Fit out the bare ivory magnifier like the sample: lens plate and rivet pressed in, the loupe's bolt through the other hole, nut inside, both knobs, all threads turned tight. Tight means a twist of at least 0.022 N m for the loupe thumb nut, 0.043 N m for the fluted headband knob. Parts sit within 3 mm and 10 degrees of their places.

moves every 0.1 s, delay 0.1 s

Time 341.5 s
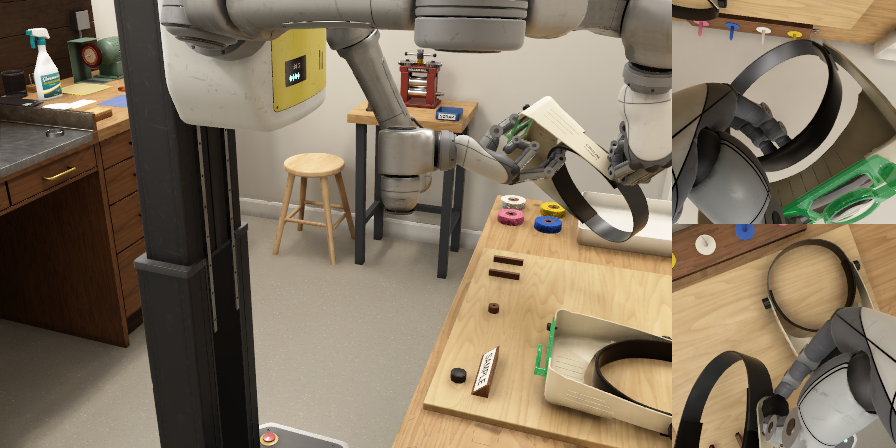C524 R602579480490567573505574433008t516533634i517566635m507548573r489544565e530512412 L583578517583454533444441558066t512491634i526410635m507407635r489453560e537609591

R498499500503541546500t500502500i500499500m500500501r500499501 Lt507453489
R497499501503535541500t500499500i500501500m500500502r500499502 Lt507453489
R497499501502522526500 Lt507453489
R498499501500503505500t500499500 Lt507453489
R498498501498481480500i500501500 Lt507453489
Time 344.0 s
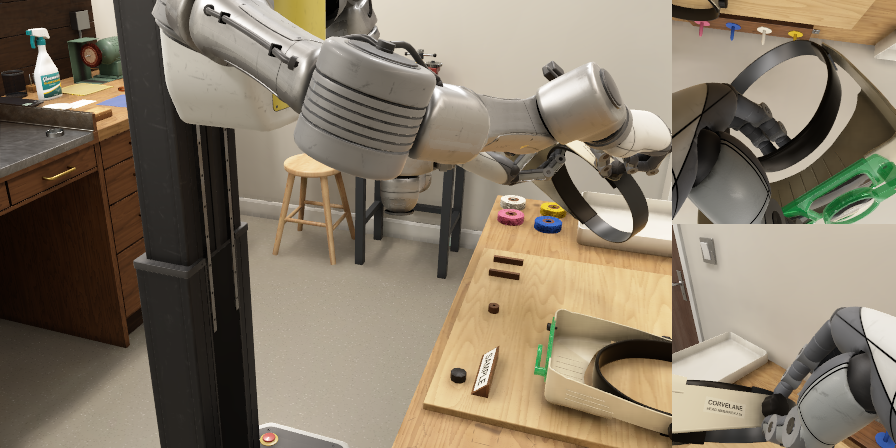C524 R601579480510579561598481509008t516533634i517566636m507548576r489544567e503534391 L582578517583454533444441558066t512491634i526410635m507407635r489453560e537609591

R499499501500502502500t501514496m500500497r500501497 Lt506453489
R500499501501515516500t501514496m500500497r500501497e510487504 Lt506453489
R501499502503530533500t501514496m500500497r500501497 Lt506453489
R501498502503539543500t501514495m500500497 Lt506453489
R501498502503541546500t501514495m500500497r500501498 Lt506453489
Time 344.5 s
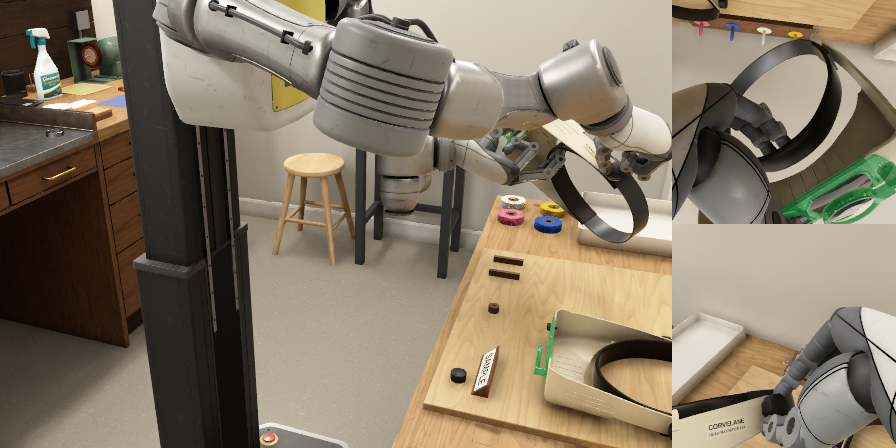C524 R601579480503578562598511481008t516533634i517566636m507548571r489545562e507530393 L582578517583454533444441558066t512491634i526410635m507407635r489453560e538609591

R500499501502541547500t501514496m500501497 Lt506453489
R500499500502541547500t502515496i502486495r500502499e540468536 Lt506453489
R500499500502541547500t502515496 Lt506453489
R499499500502541546500t502515496 Lt506453489
R499499500503541546500t502514496 Lt506453489
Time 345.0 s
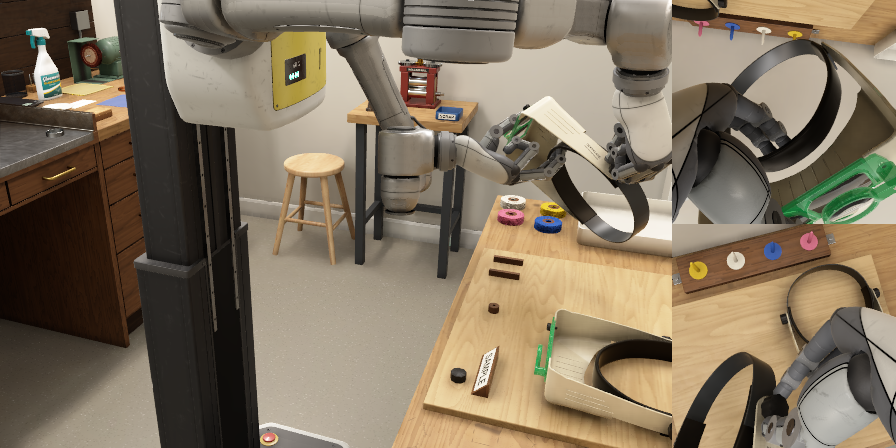C524 R602579480490569571525571434008t516533634i517565635m507549568r489547560e525515407 L583578517583454533444441558066t512491634i526410635m507407635r489453560e537609591

R499499500503541546500t501512497i501489497 Lt506453489
R498500500503541547500t500505499i500496499 Lt506453489
R498499500503539545500t500499500i500501500 Lt506453489
R498499501503527532500 Lt506453489
Lt506453489
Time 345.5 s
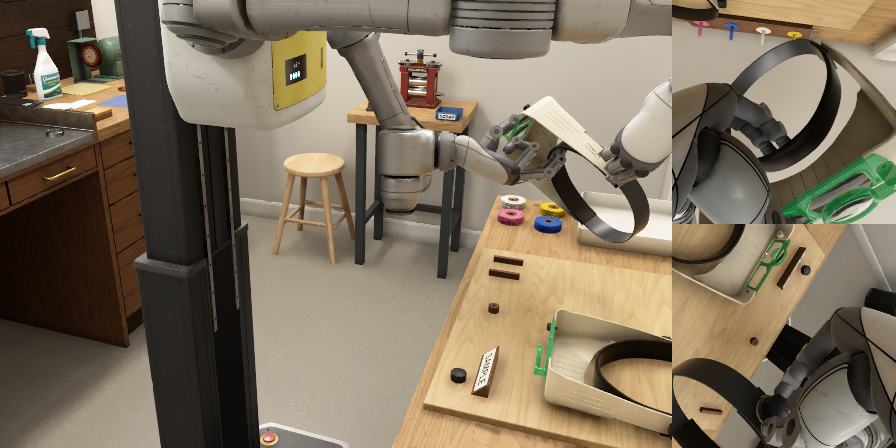C524 R602579480495558582427554458011t515531634i517567636m507549568r489547560e539517425 L583578517583454533444441558066t512491634i526410635m507407635r489453560e537609591

R498498500499490489500t500499500i500501500 Lt506453489
R498498500497472468500t500498500i500502500e490486482 Lt506453489
R498497501496461457500t500496500i500506500m500500502r500499503 Lt506453489
R498497501496458454500i499505500m500498507r500499505 Lt506453489
R499497501496458454500t500499500m500499506r500499506 Lt506453489
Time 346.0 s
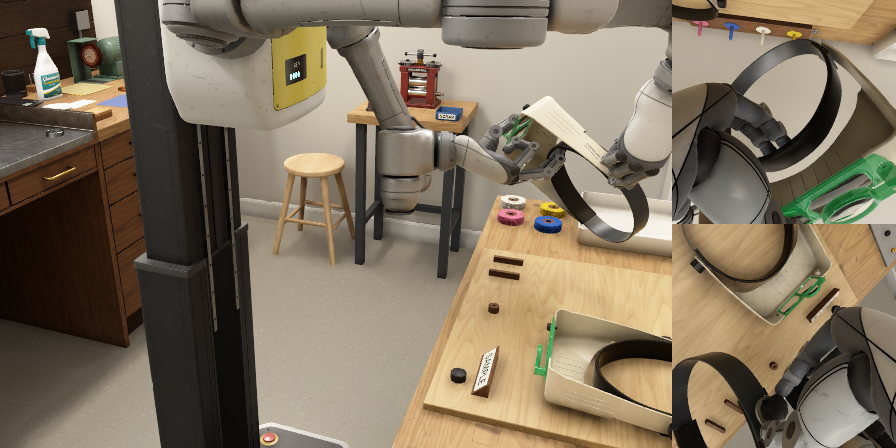C524 R601579480489563577471572437016t515528634i517572636m507549569r489546562e536514421 L582578517583454533444441558066t512491634i526410635m507407635r489453560e537609591

R499498501497459454500m500500507r500499506 Lt506453489
R498498502497459454500r500498505 Lt506453489
R497499502497459454500r500498504 Lt506453489
R497498502497459454500m499500502e464526467 Lt506453489e501500499
R496499501498459454500t500502500i500497500m499499503 Lt506453489
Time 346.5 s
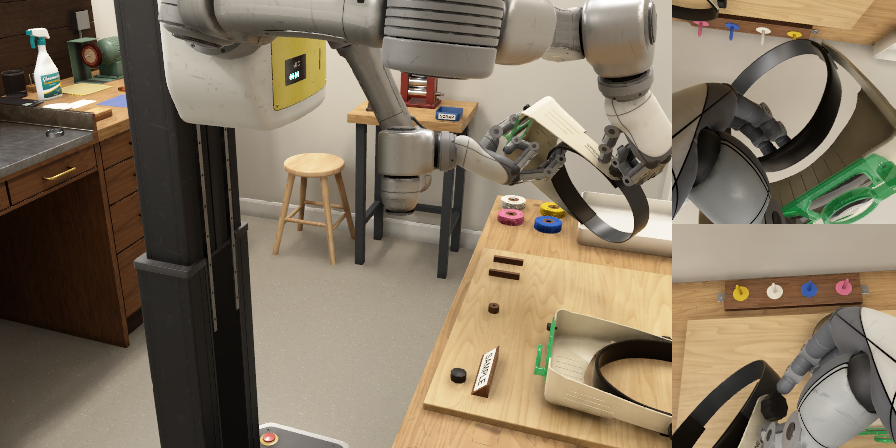C524 R602579480494577564572548450017t515528634i516574636m507548577r489544570e521517403 L583578517583454533444441558066t512491634i526410635m507407635r489453560e537609591

R496499501498458454500t501505500i500494500 Lt506453489
R496500500498460456500t501505500i500493500 Lt506453489
R497501500499472468500t501504500i501493499 Lt506453489
R498501500500488485500t501504500i500499499 Lt506453489
R501500501502510510500t500502499i500495498e506495503 Lt506453489
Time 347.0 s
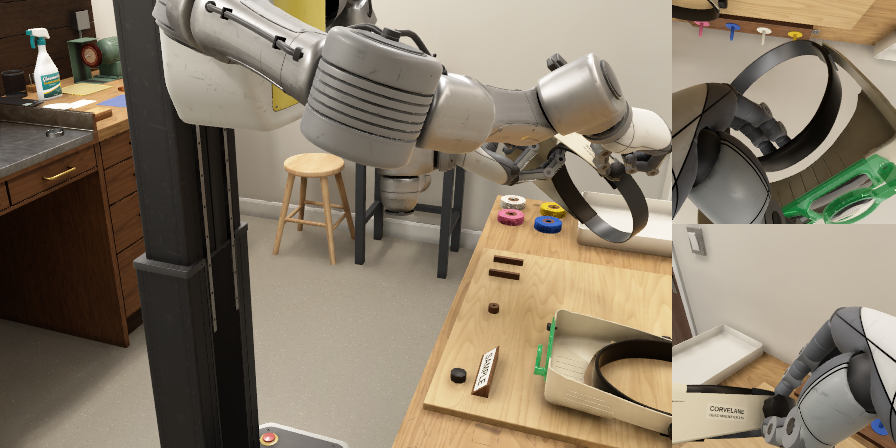C524 R601579480509579560599484507009t516532634i517568636m506547580r489543571e505532392 L582578516583454533444441558066t512491634i526410635m507407635r489453560e537609591

R502499502504529531500t500507498i501489498m500500498r500500498 Lt506453489
R502499502504539543500t501513496i502485496m500500496r500500497 Lt506453489
R501499502503541546500t501515496i502485496r500500497e538462525 Lt506453489
R500500501502542546500t501516495m500500497r500500497 Lt506453489
R500500500502541546500t501515495m500500497r500500497 Lt506453489
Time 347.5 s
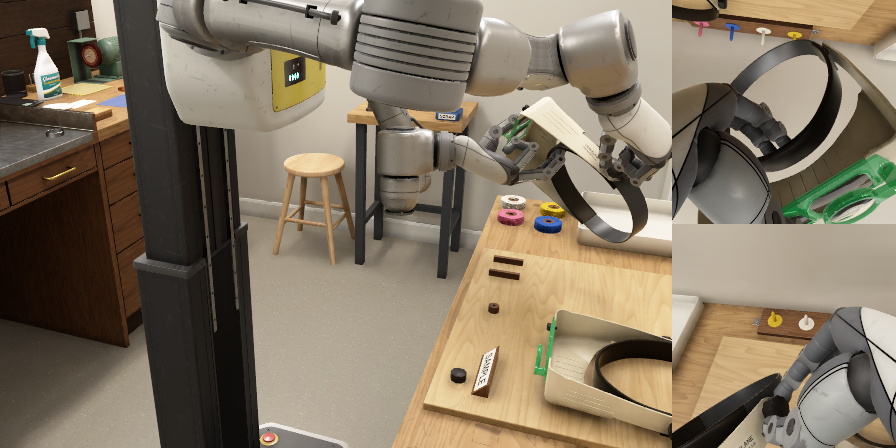C524 R602579480496576565579542456007t516533634i517566636m506547577r489543568e514522397 L582578517583454533444441558066t512491634i526410635m507407635r489453560e537610591

R500499500502541547500t501515496m500500497r500500497 Lt506453489
R499499500502541547500t501514496m500500497r500501497 Lt506453489
R498499501503541547500t501515496m500500497r500501497 Lt506453489
R498499501503541546500t501512497i502488496 Lt506453489
R498500501503541546500t501504499i501495499m500500501r500499500e529507541 Lt506453489
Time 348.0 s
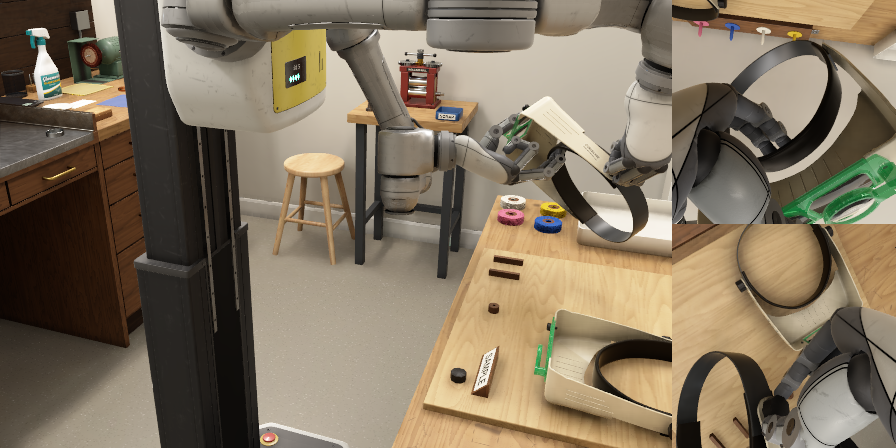C524 R602579480490564576481574435007t516533634i517566636m507548572r489544563e531513415 L583578517583454533444441558066t512491634i526410635m507407635r489453560e538610590

R498500501503539545500t500499500i500501500r500499502 Lt506453489
R498499501503527532500 Lt506453489
R498499501502514516500t500499500 Lt506453489
R497499501501505506500i499500500 Lt506453489
Rt499498500i499502500 Lt506453489
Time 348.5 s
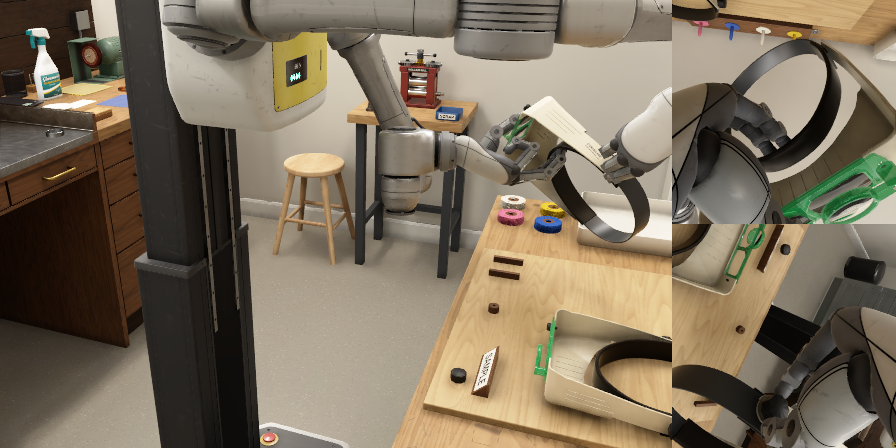C524 R602579480496556582420548463011t515531634i517568636m507548573r489543564e540517428 L583578517583454533444441558066t512491634i526410635m507407635r489453560e537610591

Rt499495500i499507499m500500502r500500502 Lt506453489
Rt499495500m500499504r500500504 Lt506453489
Rt500498500i500504500m500499504r500500505 Lt506453489
R499499500t500501500m500499503r500500504 Lt506453489
Ri500499500m500500502 Lt506453489
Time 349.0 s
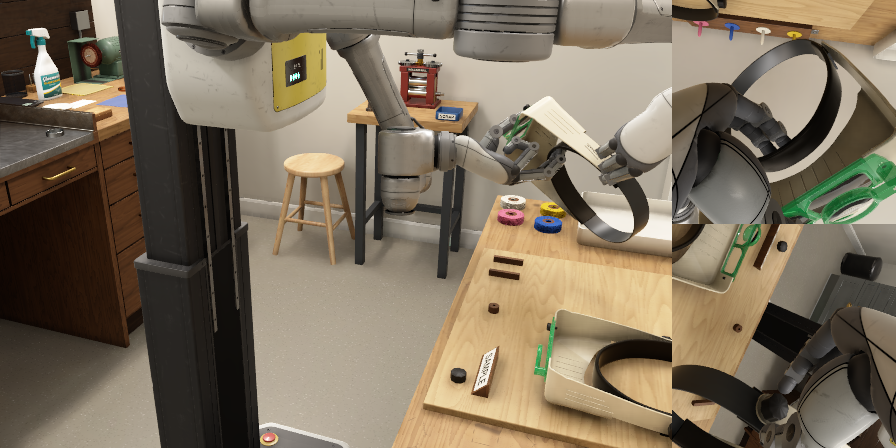C524 R602579480496556583420547464018t515527634i516575636m507546578r489543569e541518428 L583578517583454533444441558066t512491634i526410635m507407635r489453560e537610590

Rm500501502 Lt506453489
R498499501499490488500r500500501 Lt506453489
R499499501497474471500 Lt506453489
R499497501496463459500 Lt506453489
R498497501496459455500 Lt506453489
R498497501497459454500e474491465 Lt506453489
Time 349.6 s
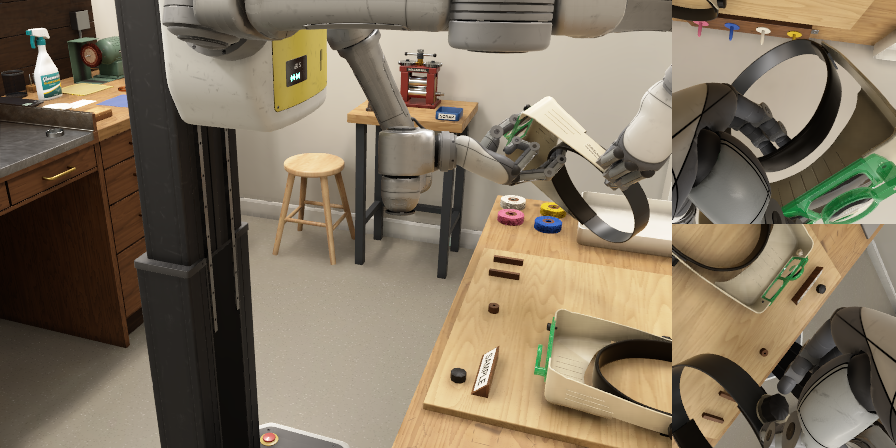C524 R602579480490561578455567442017t515528634i516574636m507547580r489543571e537514422 L583578517583454533444441558066t512491634i526410635m507407635r489453560e537610591

R498498501497459454500 Lt506453489
R498498501497459454500 Lt506453489
R498498502497459454500 Lt506453489
R497498502497459454500 Lt506453489
R496499501497459454500i500499500 Lt506453489
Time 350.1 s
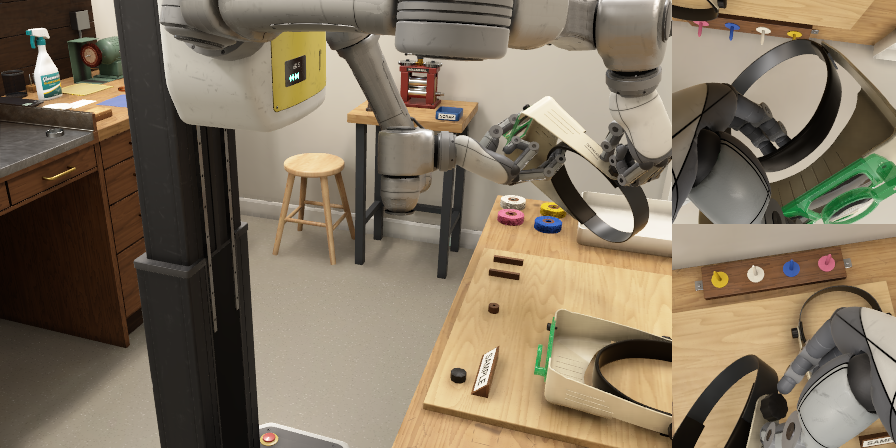C524 R602579480491575566559557443017t515528634i516574636m507547580r489543571e522515404 L583578517583454533444441558066t512491634i526410635m507407635r489453560e537610590

R496499501498459454500t500504500i500495500 Lt506453489
R496500501498459454500t501505500i500494500 Lt506453489
R497501500499468464500t501505500i501494500 Lt506453489
R498501500500482479500t501504500i501494500 Lt506453489
R500500501502503502500t501504500i500499499e500499500 Lt506453489
